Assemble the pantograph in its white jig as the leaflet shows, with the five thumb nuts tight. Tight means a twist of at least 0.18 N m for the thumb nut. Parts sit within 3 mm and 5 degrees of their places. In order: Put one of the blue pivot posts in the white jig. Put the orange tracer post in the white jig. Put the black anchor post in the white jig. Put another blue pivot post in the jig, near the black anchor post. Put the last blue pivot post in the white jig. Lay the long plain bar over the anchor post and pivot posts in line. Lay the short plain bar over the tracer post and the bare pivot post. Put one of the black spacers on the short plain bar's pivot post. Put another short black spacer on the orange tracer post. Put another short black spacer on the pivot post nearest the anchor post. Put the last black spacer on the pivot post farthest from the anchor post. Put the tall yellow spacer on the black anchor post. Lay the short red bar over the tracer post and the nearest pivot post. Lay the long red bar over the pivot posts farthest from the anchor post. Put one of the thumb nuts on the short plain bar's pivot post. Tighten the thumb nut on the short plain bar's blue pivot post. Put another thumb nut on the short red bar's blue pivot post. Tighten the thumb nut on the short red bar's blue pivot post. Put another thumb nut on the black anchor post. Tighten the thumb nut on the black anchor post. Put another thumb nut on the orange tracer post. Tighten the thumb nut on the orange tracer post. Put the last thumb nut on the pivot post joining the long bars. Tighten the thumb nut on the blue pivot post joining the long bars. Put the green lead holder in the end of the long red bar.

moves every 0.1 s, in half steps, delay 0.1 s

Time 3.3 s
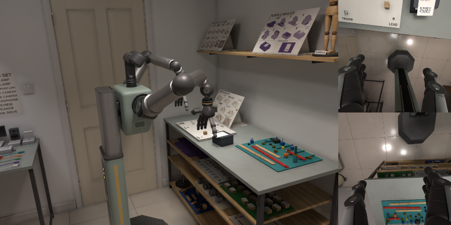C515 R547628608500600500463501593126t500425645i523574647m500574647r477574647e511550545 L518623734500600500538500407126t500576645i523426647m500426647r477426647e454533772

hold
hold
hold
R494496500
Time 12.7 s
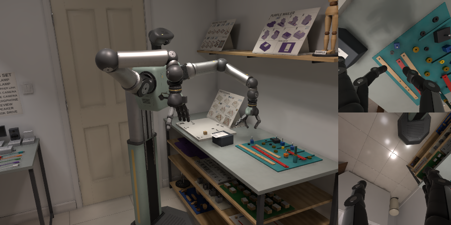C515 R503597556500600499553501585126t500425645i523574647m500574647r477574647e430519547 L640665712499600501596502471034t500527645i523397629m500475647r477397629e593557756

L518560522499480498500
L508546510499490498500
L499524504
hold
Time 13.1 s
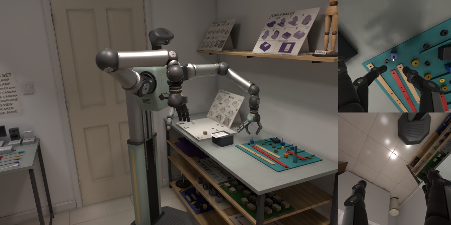C515 R503597556500600500553501585126t500425645i523574647m500574647r477574647e430519547 L643675715499600501598501481034t500527645i523397629m500475647r477397629e594562754

hold
hold
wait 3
L497496499
hold
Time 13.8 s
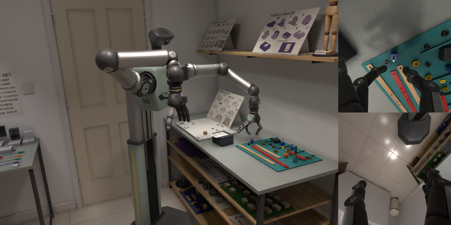C515 R503597556500600500553501585126t500425645i523574647m500574647r477574647e430519547 L643675715499600501598501481034t500527645i523397629m500475647r477397629e594562754

hold
hold
L497506511
L496514520501498497500
L495514523
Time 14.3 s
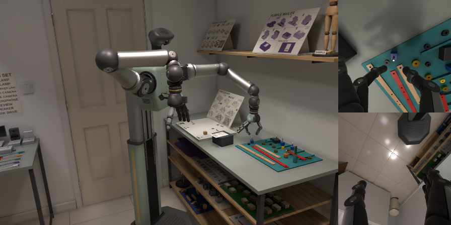C515 R503597556500600500553501585126t500425645i523574647m500574647r477574647e430519547 L643676717499600501598501481034t500527645i523397629m500475647r477397629e594563755

L496510518
L497506509
hold
hold
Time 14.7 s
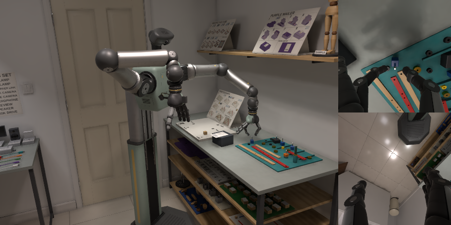C515 R503597556500600500553501585126t500425645i523574647m500574647r477574647e430519547 L642678720500600501598500482034t500527645i523397629m500475647r477397629e593563756

hold
L497508497500494500500
L497520492500488500500
L497530492499490498500
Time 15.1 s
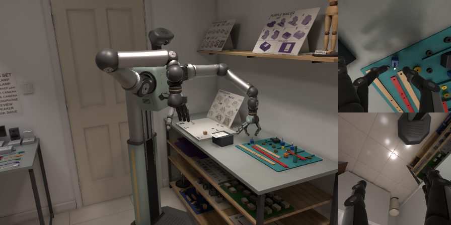C515 R503597556500600500553501585126t500425645i523574647m500574647r477574647e430519547 L642680719500600501599500485034t500527645i523397629m500475647r477397629e594565755

L497536497
L498534501500498500500
L498526501
L498514501
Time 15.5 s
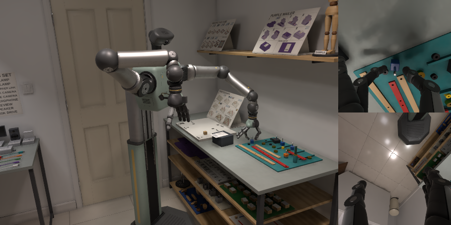C515 R503597556500600500553501585126t500425645i523574647m500574647r477574647e430519547 L642687718500600501599500488034t500527645i523397629m500475647r477397629e595569752

L498504501
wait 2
Lt500498500m500502500
Lt500495500m500505500
Lt500491500m500509500
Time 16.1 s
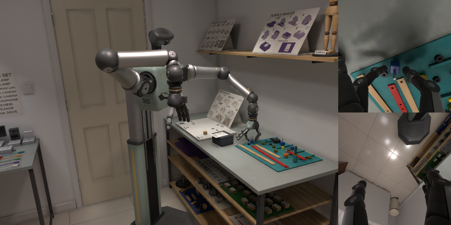C515 R503597556500600500553501585126t500425645i523574647m500574647r477574647e430519547 L642689718500600501599500488033t500527645i523397629m500476647r477397629e595569752

Lt500489500m500511500
Lt500491500m500508500
Lt500495498i500502501m500508497r500502501
Lt500490495i500506505m500518491r500506505
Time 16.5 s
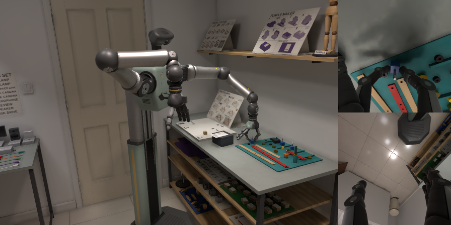C515 R503597556500600500553501585126t500425645i523574647m500574647r477574647e430519547 L642689718500600501599500488019t500519646i523397629m500483648r477397629e595569752

Lt500483492i500506505m500528485r500506505
L498496501t500482492i500506505r500506505
L498488501t500481492i500506505m500527487r500506505
L498476501i500507505r500507505
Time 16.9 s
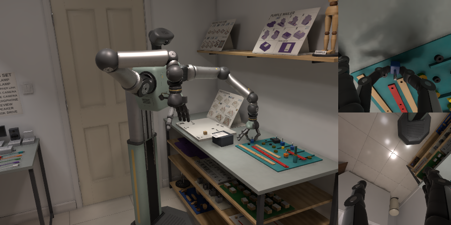C515 R503597556500600500553501585126t500425645i523574647m500574647r477574647e430519547 L642689718500600501599500488016t500519644i523403634m500485646r477403634e595569752

L497464499i500507504r500507504
L497460499i500507504r500507504
L498474501i500507504r500507504
Li500507504r500507504
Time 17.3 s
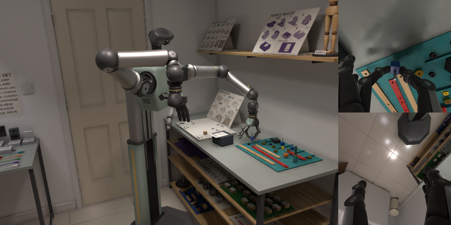C515 R503597556500600500553501585126t500425645i523574647m500574647r477574647e430519547 L642681718500600501599500488016t500518644i523412640m500485646r477412640e594565755

L498498501i500507504r500507504
L498498501i500507504r500507504
L497492503
L492466515500498500500
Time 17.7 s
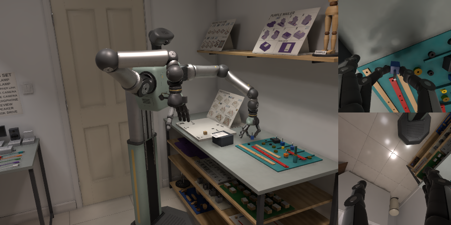C515 R503597556500600500553501585126t500425645i523574647m500574647r477574647e430519547 L642681718500600501599500488016t500518644i523419644m500485646r477419644e594565754

L485440530500496500500e483468539
L474438555500492500500e470470563
L462452578500490500500e458482577
L459470592498488501500e445502583
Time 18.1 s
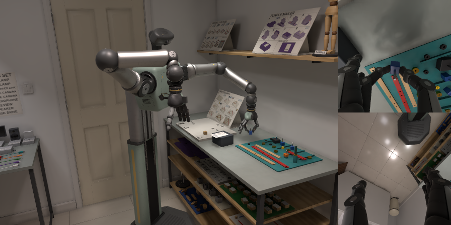C515 R502598556500600500553500585126t500425645i523574647m500574647r477574647e430520547 L638671727500600501600500493016t500518644i523422645m500485646r477422645e587560769

L460478595498488501500e442508578
L457490599500488500500
L460490595500488500500
L458494596500488500500
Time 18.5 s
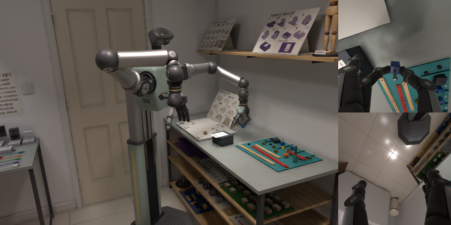C515 R503597556500600500553501585126t500425645i523574647m500574647r477574647e430519547 L630667745500600500600500500016t500518644i523422645m500485646r477422645e576561782

L457496594500488500500
L456498597500488500500
L457498599501488502500
L457498599501488502500e438514535
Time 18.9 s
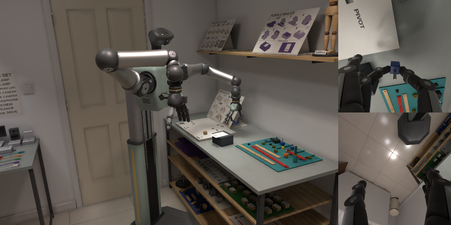C515 R503597556500600500553501585126t500425645i523574647m500574647r477574647e430519547 L621666766500600500600500510016t500518644i523422645m500485646r477422645e561564794

L458498596500488500500e433518533
L458500596500488500500e435512528
L456500597500488500500e444496523
L456502597502488499500e451490518
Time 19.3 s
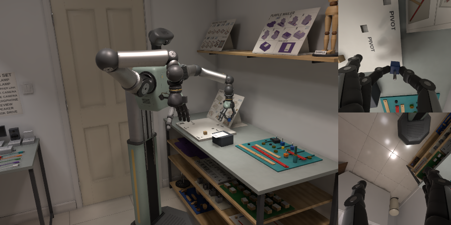C515 R503597556500600500553501585126t500425645i523574647m500574647r477574647e430519547 L611666790499600500598501520016t500518644i523422645m500485646r477422645e544566803

L458504596502488499500e456494514
L458508596500488500500e466496511
L459512593500488500500e471498508
L461522587502488499500e481506506
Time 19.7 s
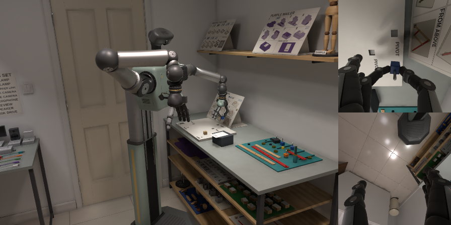C515 R503597556500600500553501585126t500425645i523574647m500574647r477574647e430519547 L603668808499600500596501527016t500518644i523422645m500485646r477422645e537565805

L467532572502490499500
L478538547500494500500
L489536523
L496520506
